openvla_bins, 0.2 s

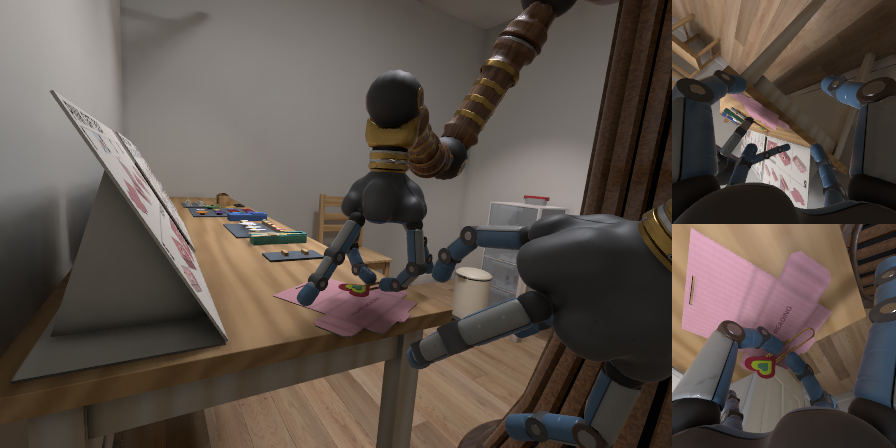R 65 99 516, -7 99 15, 65 16 -74, 12, tips 0 -16 162, 139 0 163, 0 16 163, -139 0 164. L 152 122 344, -39 57 72, 29 82 -49, 140, tips 0 80 179, 80 0 179, 0 -80 179, -80 0 179. Camera 211, 7 -99 -15

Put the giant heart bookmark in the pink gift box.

125 133 135 130 102 124 0 128 128 128 128 128 128 128 128 128 128 128 128 128 128 128 128 128 128 183 128 128 128 128 128 128 128 128 128 128 128 128
